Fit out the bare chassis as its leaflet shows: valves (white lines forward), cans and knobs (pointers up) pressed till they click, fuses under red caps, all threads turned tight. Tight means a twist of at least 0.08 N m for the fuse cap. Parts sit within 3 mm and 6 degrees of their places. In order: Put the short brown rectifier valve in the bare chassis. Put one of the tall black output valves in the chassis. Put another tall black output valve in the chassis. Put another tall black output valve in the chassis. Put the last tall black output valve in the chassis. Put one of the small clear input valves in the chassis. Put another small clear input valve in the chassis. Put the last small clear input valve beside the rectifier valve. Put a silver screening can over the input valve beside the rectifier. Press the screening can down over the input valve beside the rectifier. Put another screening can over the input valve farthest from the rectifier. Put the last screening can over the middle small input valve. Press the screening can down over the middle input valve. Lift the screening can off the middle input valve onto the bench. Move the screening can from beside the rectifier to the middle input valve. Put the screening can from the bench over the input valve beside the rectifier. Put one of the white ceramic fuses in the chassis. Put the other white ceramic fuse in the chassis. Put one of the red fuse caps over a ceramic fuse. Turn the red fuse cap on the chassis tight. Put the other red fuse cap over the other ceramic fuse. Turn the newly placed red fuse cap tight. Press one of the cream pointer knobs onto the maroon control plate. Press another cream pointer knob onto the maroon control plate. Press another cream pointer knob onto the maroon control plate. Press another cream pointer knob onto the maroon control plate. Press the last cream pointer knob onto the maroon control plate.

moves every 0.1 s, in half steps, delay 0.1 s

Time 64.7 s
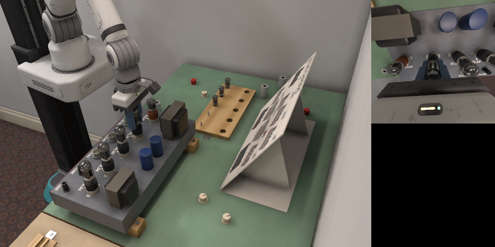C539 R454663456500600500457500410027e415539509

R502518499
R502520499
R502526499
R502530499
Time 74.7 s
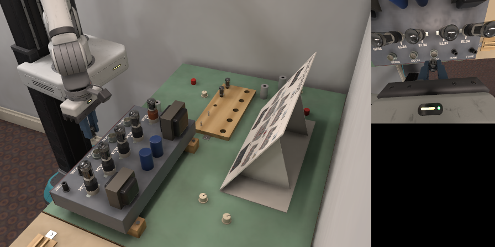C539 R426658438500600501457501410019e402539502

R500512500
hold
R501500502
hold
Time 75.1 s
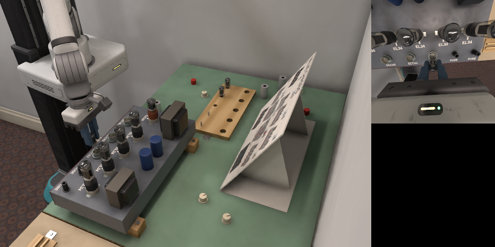C539 R426660438500600500457500410019e402539501

hold
hold
R502514499
R503528500
R501530502
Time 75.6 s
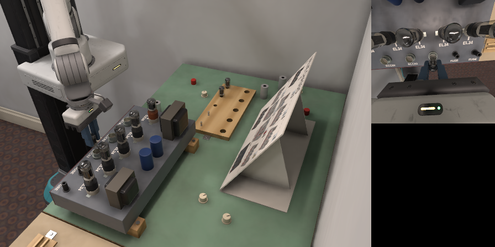C539 R426663438500600500457501410019e403540500

R501522502
R498518501
R500518500
R498518501
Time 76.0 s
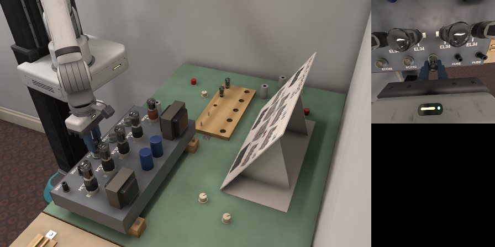C539 R427668438500600500457500410019e403542498

R498516501
R498518501
R498522501
R498524501
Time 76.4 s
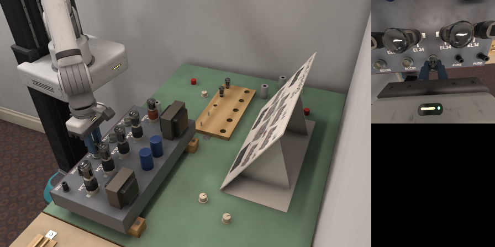C539 R427669438501600500457500410019e404543497

R498524501
hold
hold
R498512501
R498504501
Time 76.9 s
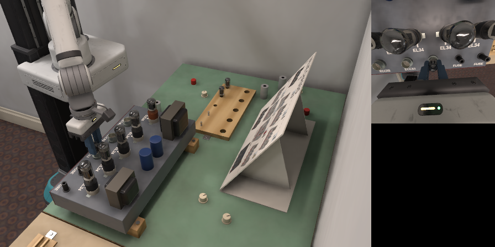C539 R427669438501600500457500410019e404543496

R498500501
R498496501
hold
hold
R498496501500500500512
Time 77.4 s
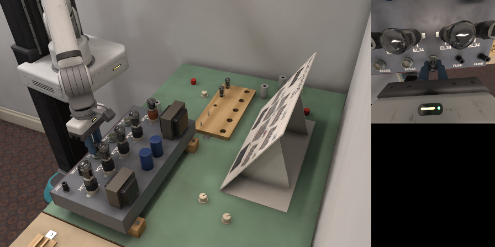C539 R427669438500600500457500410019e404543497

hold
hold
hold
hold
hold
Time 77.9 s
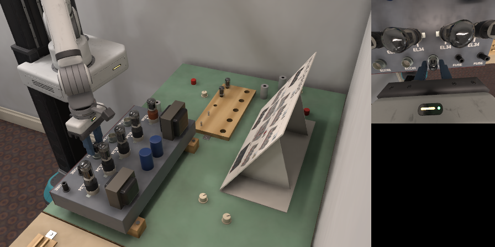C539 R426669438500600500457500410031e404543497

R500484500
R501468502
R503442503
R508424509500500500504
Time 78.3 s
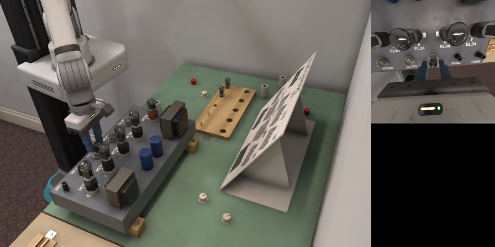C539 R427662438500600500457500410031e402540501

R525416523
R545424543
R562444560
R573462569
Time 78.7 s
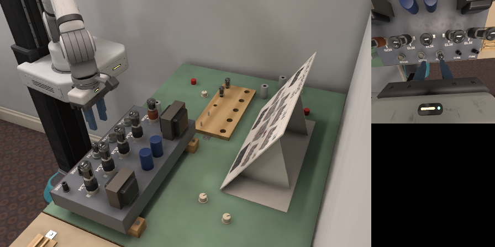C539 R435647447500600500457500410035e402533513

R578476576
R579484577
R579492580
R579496577
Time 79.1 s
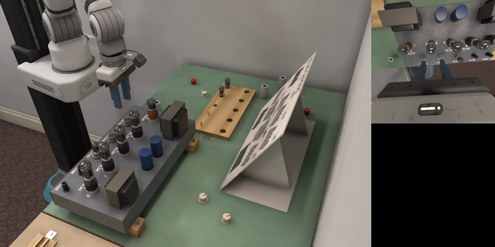C539 R451643463500600500457500410035e406530522

R580502579
R580506579
R580508579
R579512577
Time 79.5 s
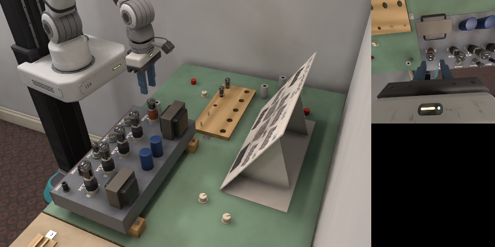C539 R468644479500600500457500410035e412530528

R579514577
R579518577
R579520577
R579522577
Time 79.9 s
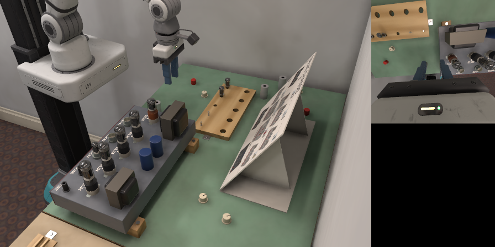C539 R484647495500600500457500410035e421532532

R576524577
R576528577
R575530575
R576534574
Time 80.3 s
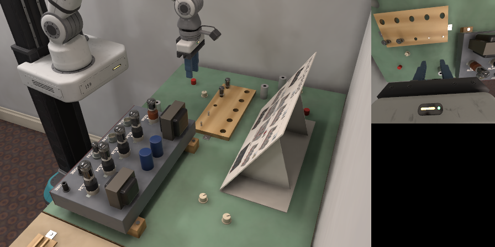C539 R500653511500600500457500410035e433537536

R575538573
R572544572
R568552571
R562560563
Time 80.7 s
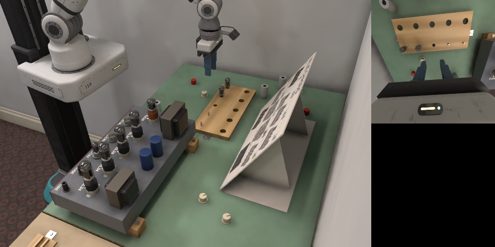C539 R516662527500600500457500410035e446545541

R546562548
R530560529
R513546512
R504528505
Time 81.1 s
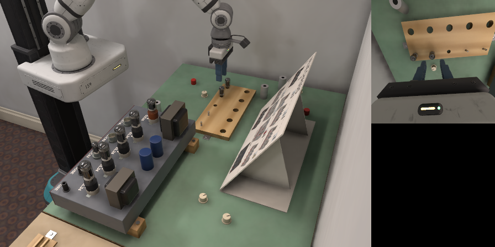C539 R523674534500600500457500410035e455554544

R500512500
hold
hold
hold
hold
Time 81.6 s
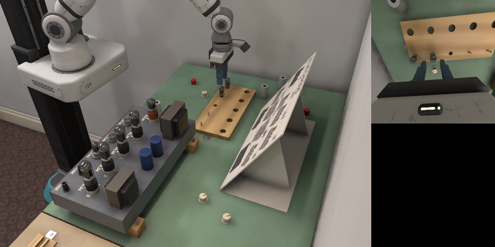C539 R523676534500600500457500410035e456555543

R500514500
R500530500
R500550500
R500558500
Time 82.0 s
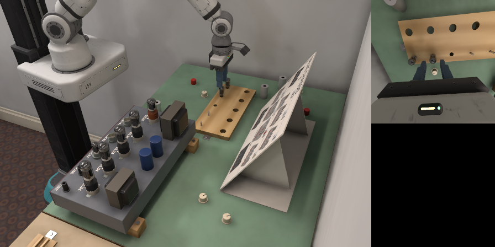C539 R523682534500600500457500410035e459558543

R499548498
R499528498
R500512500
R498504501
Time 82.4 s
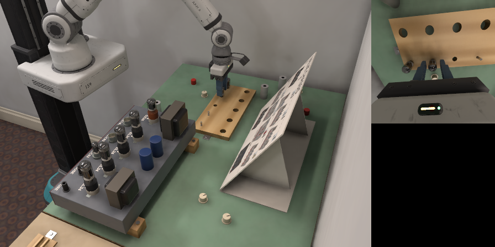C539 R523689533500600500457500410035e462562542

hold
R498498501500500500465
hold
R500500500
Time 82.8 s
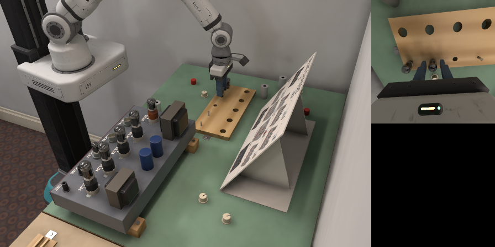C539 R523689534500600500457500410025e462562542

hold
hold
hold
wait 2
R500484500
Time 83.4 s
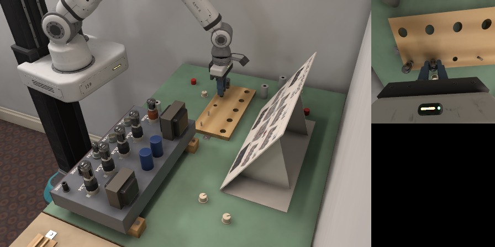C539 R523689534500600500457500410019e462562542

R496466498
R482440492
R463420482
R443414470
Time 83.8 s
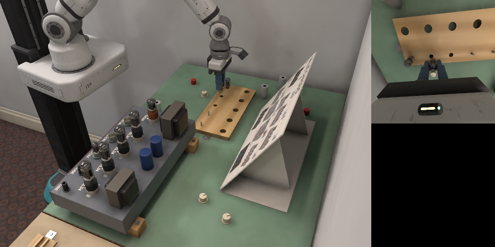C539 R519678532500600500457500410019e455554542

R431420462
R421430454
R417436450
R416442445
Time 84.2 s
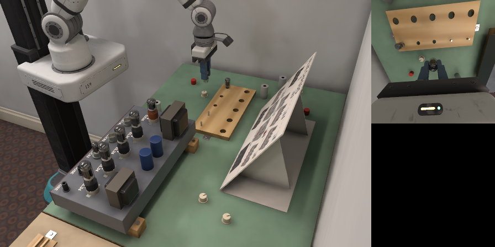C539 R503663523501600500457500410019e439540539

R417446442
R415452438
R413456435
R413460432
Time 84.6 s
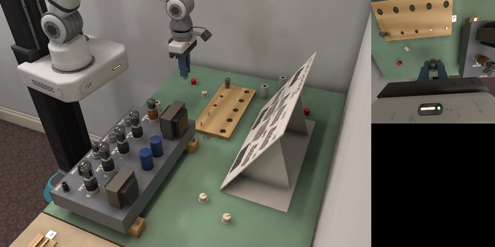C539 R486652510501600500457501410019e422532537

R415464431
R416468427
R417472424
R417478421
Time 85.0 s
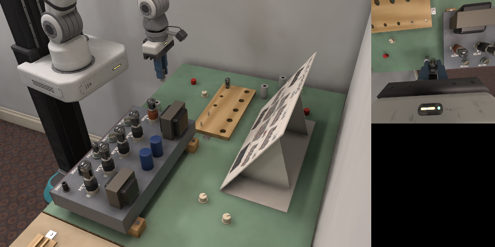C539 R468646495501600501457501410019e410527535

R419482417
R420490416
R422496412
R425506409
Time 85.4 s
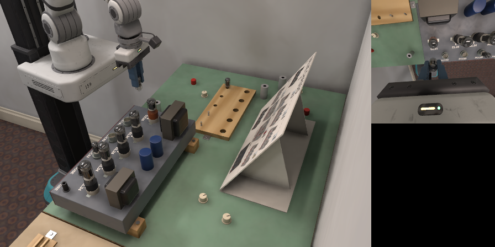C539 R451643478501600501457501410019e403526531

R428516409
R435532411
R443548418
R461562439
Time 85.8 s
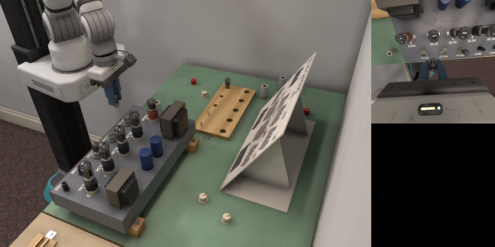C539 R437649460501600501457501410019e402530520

R479566463
R493552482
R499532493
R500514500
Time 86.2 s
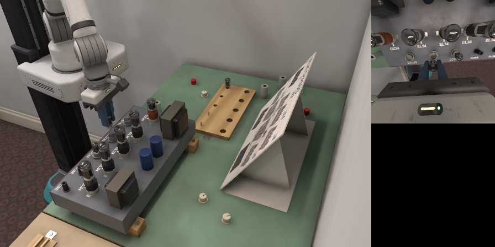C539 R435660455500600500457500410019e405534512

R500504500
hold
hold
hold
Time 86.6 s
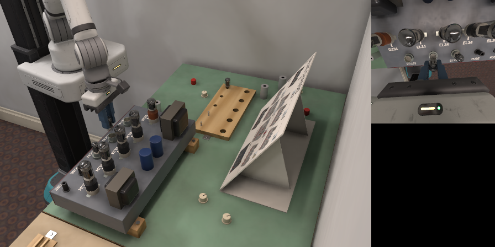C539 R435660455500600500457500410019e405534511

R500514500
R500530500
R499532498
R500522500
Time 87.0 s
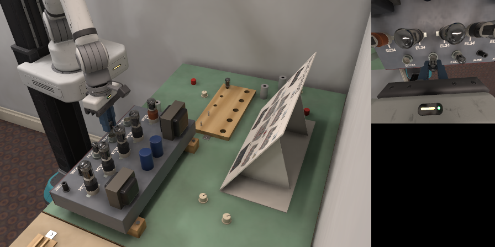C539 R435665455500600500457500410019e406536508

R500518500
R500518500
R498516501
R498514501
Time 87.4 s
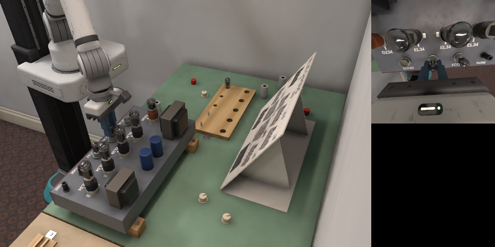C539 R435668455501600500457500410019e407537506

R498518501
R498520501
R498522501
R498522501
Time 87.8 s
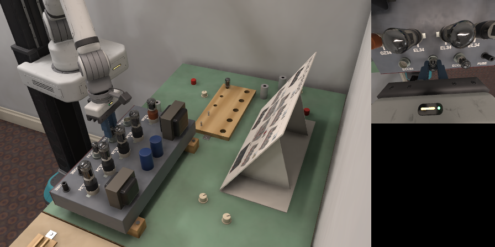C539 R435669455501600500457500410019e408538506

R498522501
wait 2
R498512501
R498504501
R498498501
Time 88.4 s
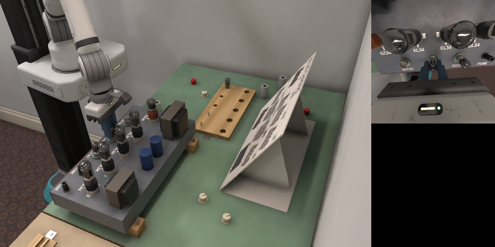C539 R435669455501600500457500410019e408538506

R498496501
hold
hold
R498494501500500500512
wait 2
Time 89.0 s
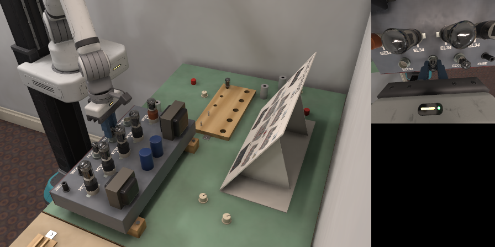C539 R435669455501600500457500410019e407538506

hold
hold
hold
hold
